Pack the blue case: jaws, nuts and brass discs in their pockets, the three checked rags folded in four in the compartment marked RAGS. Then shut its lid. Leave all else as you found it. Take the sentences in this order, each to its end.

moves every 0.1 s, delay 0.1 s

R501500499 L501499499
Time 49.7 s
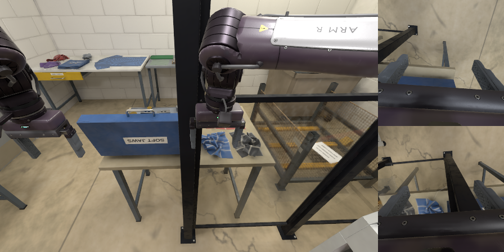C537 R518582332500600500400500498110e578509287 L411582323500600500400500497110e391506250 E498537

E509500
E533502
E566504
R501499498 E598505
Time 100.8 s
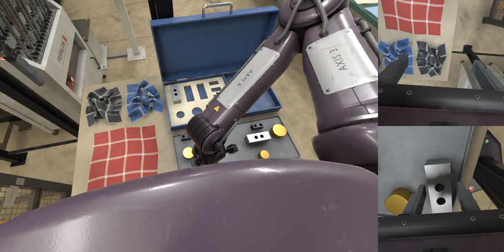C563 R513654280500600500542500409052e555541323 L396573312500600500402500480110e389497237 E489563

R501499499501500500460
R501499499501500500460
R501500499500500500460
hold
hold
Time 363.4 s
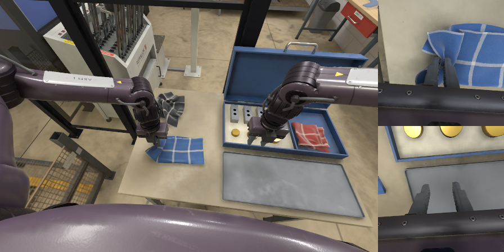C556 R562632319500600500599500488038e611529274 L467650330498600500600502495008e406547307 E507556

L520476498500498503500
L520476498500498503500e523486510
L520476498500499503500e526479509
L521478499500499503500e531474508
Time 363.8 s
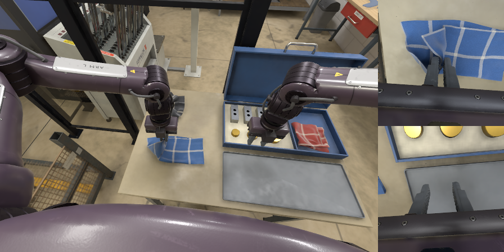C556 R562632319500600500599500488038e611530274 L476640329494600500600506497008e416540311 E507556

L523487497500498505500e539478509
L526496497500499507500e548483509
L524507498501500508500e553493508
L522516499501500509500e552506507
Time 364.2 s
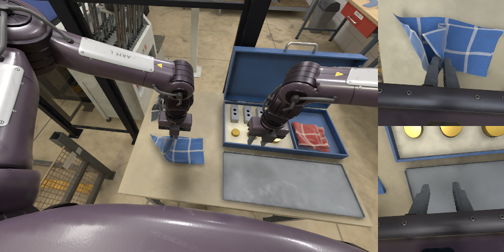C556 R562632319500600500599500488038e611529274 L486638329484599501599516499008e435532314 E507556

L521520498500500509500e549514505
L520520497501500508500e549516501
L519519497501500508500e546520498
L519519497501500508500e547521494
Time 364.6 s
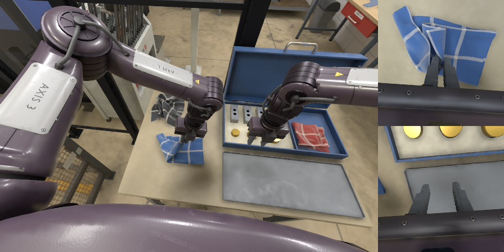C556 R562632319500600500599500488038e611529274 L496647328471596501596529499008e456539315 E507556

L518518498501500508500e545521491
L516516498501500507500
L513513498501500505500
L510511499500500504500
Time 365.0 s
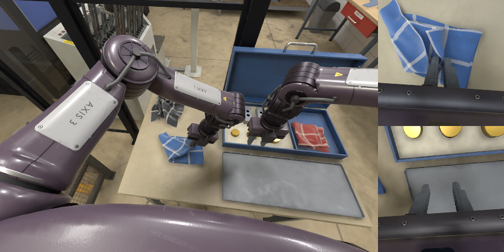C556 R562633319500600500599500488038e610530274 L503655328460592502592540500008e472548311 E507556

L506507499500500503500
L504504499
hold
L499500499
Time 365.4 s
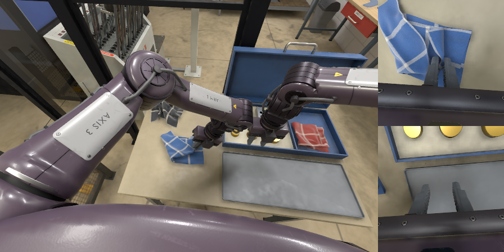C556 R562633319500600500599500488038e610530274 L506657328458591502591542500008e478551308 E507556

hold
hold
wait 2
L498500499500500501500
L497500499
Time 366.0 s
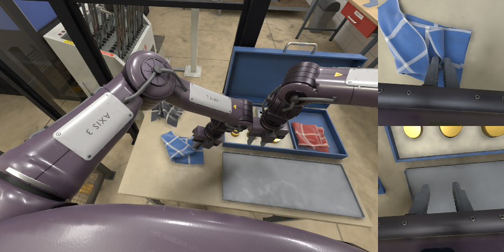C556 R562633319500600500599500488038e610530274 L506657328457590502590543500008e478551308 E507556

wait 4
L499499499500500500516
hold
hold
hold
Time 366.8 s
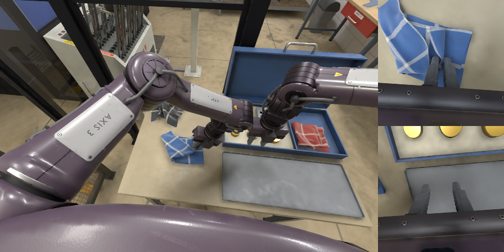C556 R562633319500600500599500488038e610530274 L505657328457590502590543499008e478551308 E507556

hold
hold
hold
hold
L500499499500500498500
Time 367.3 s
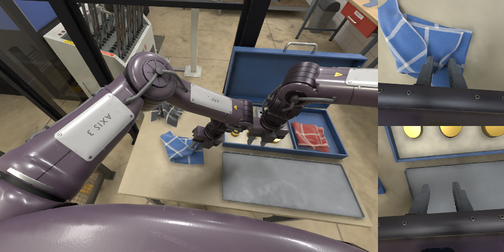C556 R562633319500600500599500488038e610530274 L505657328457590502590543499024e478551308 E507556

L503499499500500496500
L506500499500500493500
L509500499500500490500
L512500499500500486500
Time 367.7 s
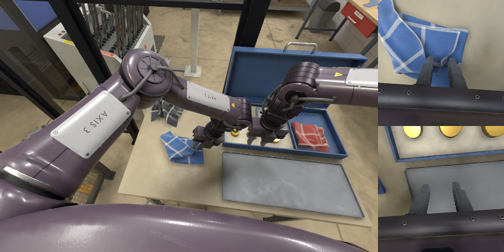C556 R562633319500600500599500488038e610530274 L508657328464593502593536499024e473550311 E507556

L515499499499501484500
L515496499499500484500
L514491498500500484505
L511480499500500487500
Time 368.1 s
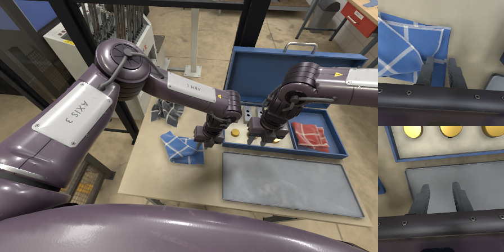C556 R562633319500600500599500488038e611530274 L515656327487599501599513499024e460547315 E507556

L504472500500499490500
L491476504500495493500
L477484509499489496503
L467491513499485499500e469495501
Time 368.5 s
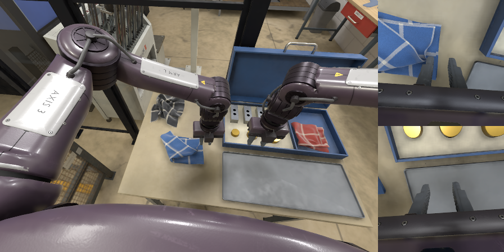C556 R562633319500600500599500488038e610530274 L514647329500600501600500504024e447542316 E507556

L462496515500484500500e470495499
L461497515500483500500
L461496515500483500500
L461497515500483500500
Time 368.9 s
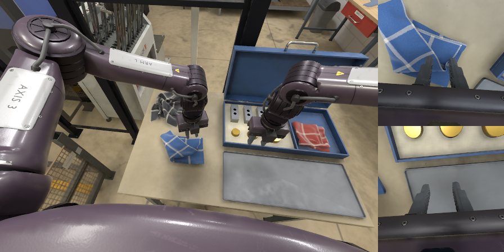C556 R562632319500600500599500488038e611529273 L498643336501600501596499529027e432540315 E507556

L462501514500484500500
L467508513500486500500
L473514512500488500500
L479515509500490500504
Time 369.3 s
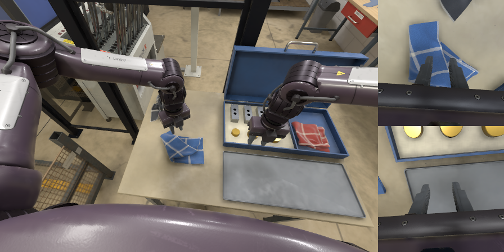C556 R562632319500600500599500488038e611529274 L483646343501600501586499551027e422543313 E507556

L484512506500492500500
L489508503500495500500
L493504502500497500500
L496502501500498500497
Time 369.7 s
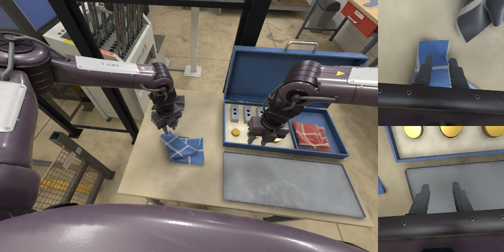C556 R562632319500600500599500488038e611529274 L477651345501600500581499559031e419545312 E507556

hold
hold
hold
hold
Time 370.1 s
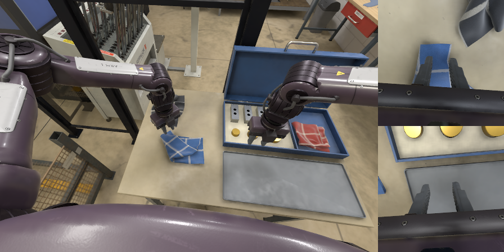C556 R562632319500600500599500488038e611529274 L476651346501600500580499560028e419545313 E507556

hold
L500499499
hold
L501499499
hold
L500499499
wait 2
L499501499
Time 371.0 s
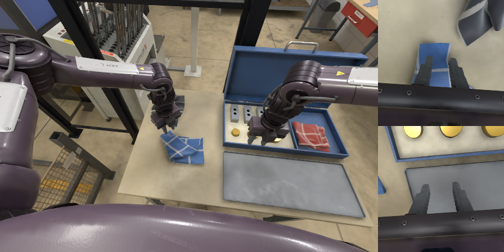C556 R562632319500600500599500488038e611529274 L476651346501600500580499560028e420545313 E507556

L499504499
L498507499e507501502
L497510500500501501500e507502503
L497512501
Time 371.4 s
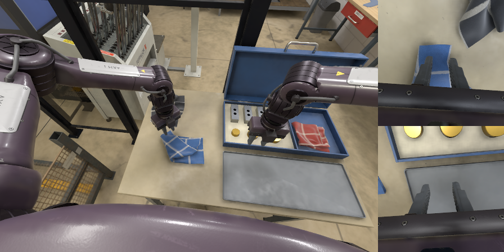C556 R562633319500600500599500488038e611530274 L476655346500600500580500560028e421547313 E507556

L497514500
L496512499
L497508500
L498505499
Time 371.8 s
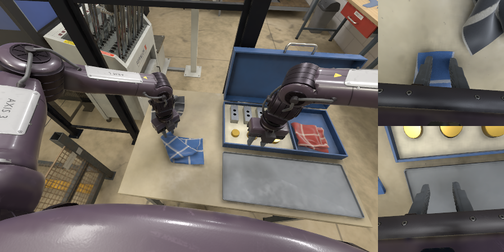C556 R562633319500600500599500488038e611530274 L475661346500600500580500560028e422550313 E507556

L499503499
hold
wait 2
L500500499
L500502499
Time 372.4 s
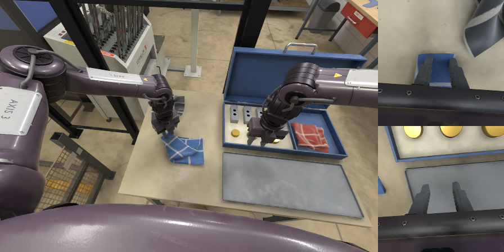C556 R562633319500600500599500488038e611530274 L475662346500600500580500560028e422551313 E507556

hold
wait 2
L499501499
hold
hold
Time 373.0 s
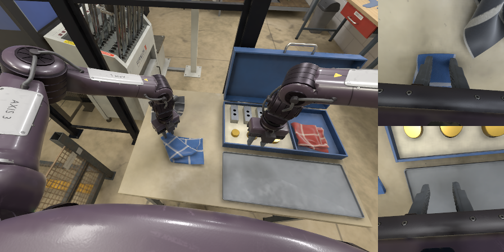C556 R562633319500600500599500488038e611530274 L475662347500600500580500560028e422551314 E507556

L499501499500500500490
L499501499500500500490
L499501499501500500490
hold
L500501499500500500491
L500501499500500500491
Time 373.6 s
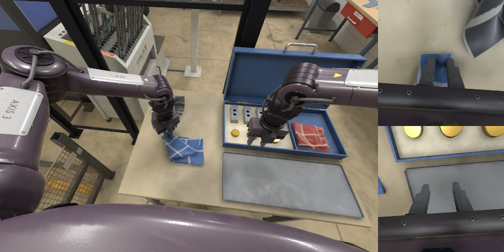C556 R562633319500600500599500488038e611530274 L475662347499600500580500560009e422551314 E507556

L500501499500500499495
L499501499500500499495
hold
hold
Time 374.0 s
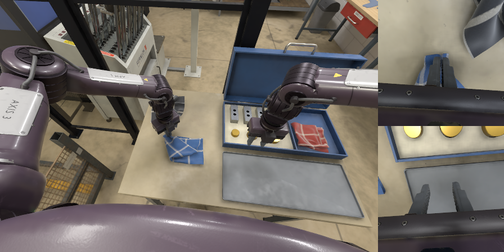C556 R562633319500600500599500488038e611530274 L475662347500600500580500560003e422551314 E507556

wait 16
L499502499
hold
L499501498
hold
hold
hold
hold
L499502499
hold
hold
hold
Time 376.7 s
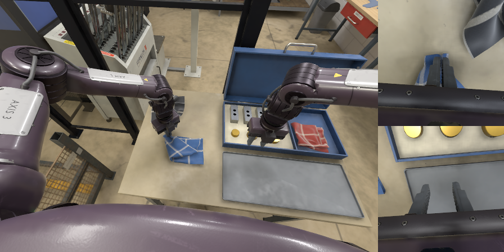C556 R562633319500600500599500488038e611530274 L475662347500600500580500560003e422551314 E507556

L499501498
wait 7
L499502499
hold
L499501498
hold
hold
hold
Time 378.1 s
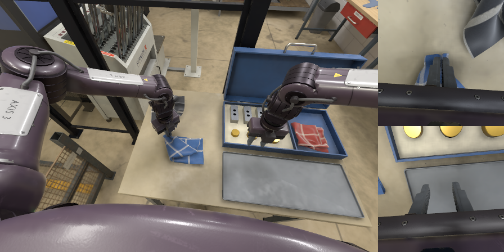C556 R562633319500600500599500488038e611530274 L475662347500600500580500560003e422551314 E507556

hold
R497500499500502500500
R495500499500505500500
R492500500500508500500 L499501499499500499500
R489500500500511500503
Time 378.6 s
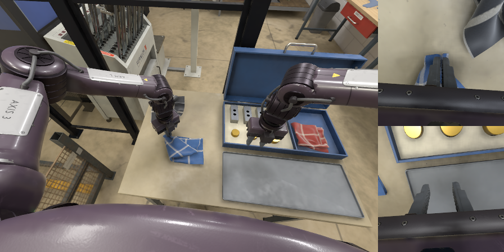C556 R561633319500600500598500483038e610530275 L475662347500600500580500560003e422551314 E507556

R487501499500514499500 L499501499499499499500
R485501499500515499500 L499500498498499499500
R483501500500516500500 L499500498498500498500
R483501500501517500496 L499500499498500498500
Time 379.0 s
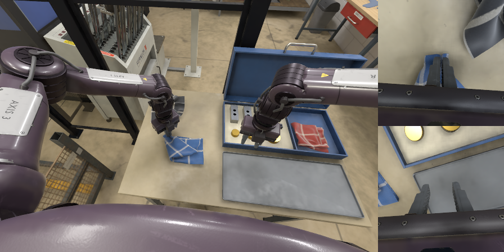C556 R555634319500600500593500462041e607532280 L475662347502600498580500560003e421552313 E507556

R483502499501517500500
R483501500500517500500 L500500499498500499500
R484501500500517500500
R484501500500516500500 L500499498498500498500
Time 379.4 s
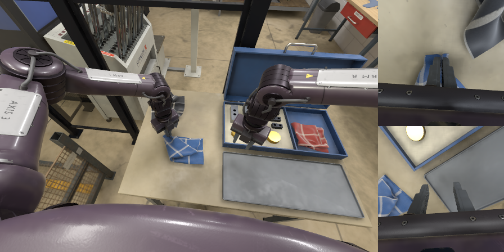C556 R547635320500600500579500439039e603534284 L475662347504600495580500560003e421552313 E507556

R484502499500516500500
R483502499500517500500 L499499499499500499500
R483501500500517500500e489503509 L499499499498500499500
R484501500501517500500e489502508 L500499499498499498500
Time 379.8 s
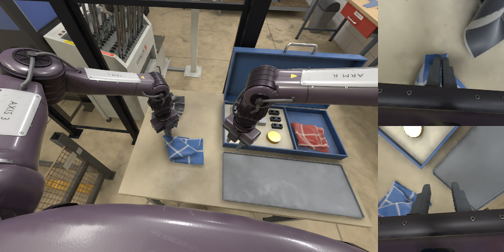C556 R540636320501600500561500421035e598536288 L475662346506600492580500560003e421552313 E507556

R484501500501517500503e487504509 L500499499498499498500
R483501499500516500497 L500499499
R484501499500516500500 L500499499499500499500
R484501500500517501500 L500499499498500499500
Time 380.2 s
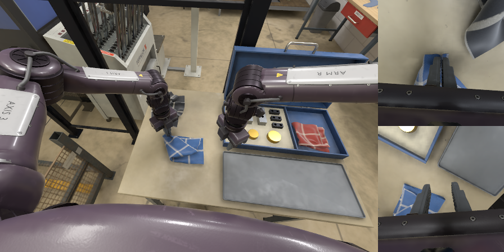C556 R533635320501600500539500408035e593537291 L475661346508599490580500561003e420552313 E507556

R484502500500517501500 L500499499498500498500
R484502500500517500493 L500499499498500498500
R484502499500517500500
R485502500500516500500e487503507 L500498498499500499500
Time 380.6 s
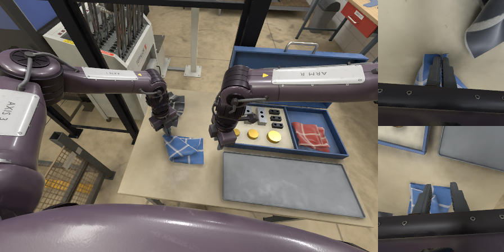C556 R526636320500600500513500401031e588540295 L474661347510599487579500561003e420552313 E507556

R485503500500516500500e484498507 L501498498498500498500
R484504501500517500500e480498508 L501499499498500498500
R481505502501517500503e480502508 L500499499497500498500
R480507503501517500500 L500498499497500498500
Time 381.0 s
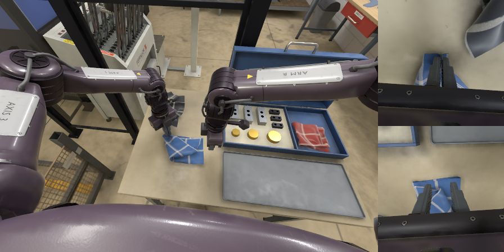C556 R518638321500600500487500401031e580540298 L475661346513598484579500561003e420553313 E507556

R480509504500517500500 L500499499497500497500
R480509505500516500496 L500498499496500497500
R479510505500516500500 L501498499496500497500
R480510505500517501495 L501499499497500497500
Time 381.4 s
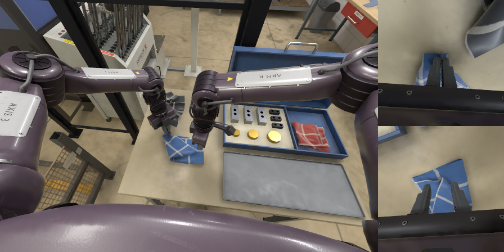C556 R509642324501600500462500407034e571545301 L475660346517596478580500561003e421554313 E507556

R481510504501517501505 L500499499497500497500
R481509504501516500500 L500499498496500498500
R482508504500515500500 L501499498496500498500
R484507504500513500500 L501499499497500498500
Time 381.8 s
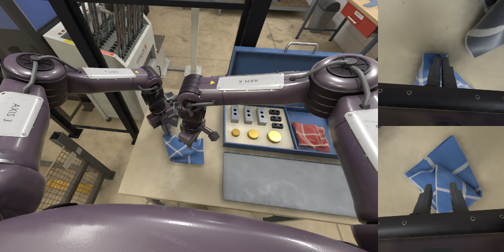C556 R500647326501600500440500420029e563551303 L475660346521594473580500561003e422555313 E507556

R487506503501511500500 L501498499498500498500
R490505501501509501500
R494503501500506501500 L500499498499500499500
R497502501500504500500
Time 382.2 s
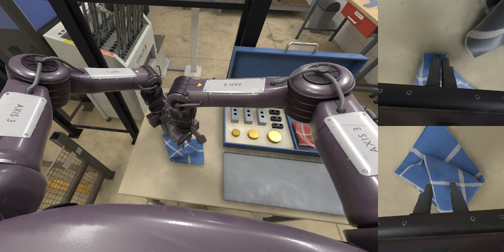C556 R495650328500600500428500431029e558554303 L475660346523593470580500561003e422555313 E507556

hold
hold
R500499499
hold
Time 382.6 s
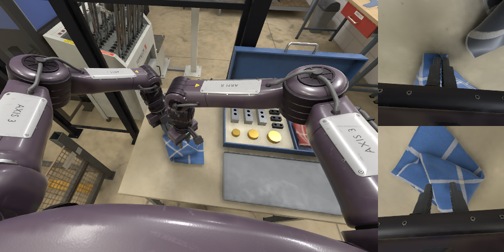C556 R494650328501600500426501432029e557554303 L475660346524592469580500561003e422555313 E507556

hold
R501501499
R501504499
R501507499
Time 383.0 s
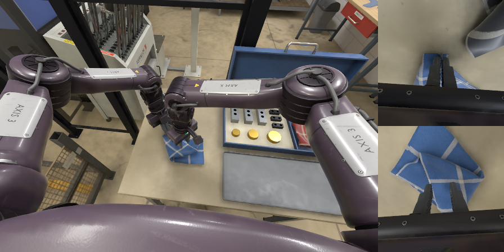C556 R494651328501600500426501432029e557555303 L475660346524592470580500561003e422555313 E507556

R501510500e497503499
R500512500
R500513501500500501500
R501512500
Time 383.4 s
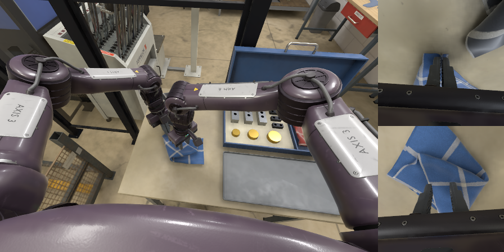C556 R493656329500600500426500432029e556557302 L475660346524592470580500561003e422555313 E507556

R501509500
R500506500
R500503499
hold
